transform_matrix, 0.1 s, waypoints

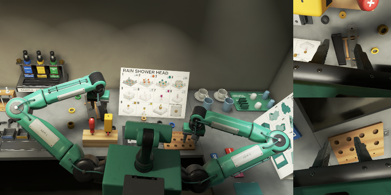R 342 -251 116, 1 0 -100, 0 100 0, 50. L 440 256 206, 13 -1 -99, -1 100 -1, 54. Base. Camera -611 53 1306, 73 -3 -69, 5 -99 9
right matrix: -1.000 -0.002 0.008 0.342 -0.002 1.000 0.001 -0.251 -0.008 0.001 -1.000 0.116; gripper: 0.050
left matrix: -0.992 -0.012 0.128 0.440 -0.013 1.000 -0.007 0.256 -0.128 -0.008 -0.992 0.206; gripper: 0.054
base: 0.000 0.000 0.000

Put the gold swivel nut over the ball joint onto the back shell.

right matrix: -1.000 -0.009 0.004 0.342 -0.009 1.000 0.001 -0.251 -0.004 0.001 -1.000 0.115
left matrix: -0.986 0.018 0.169 0.445 0.018 1.000 0.003 0.311 -0.169 0.006 -0.986 0.206
base: 0.000 0.000 -0.001
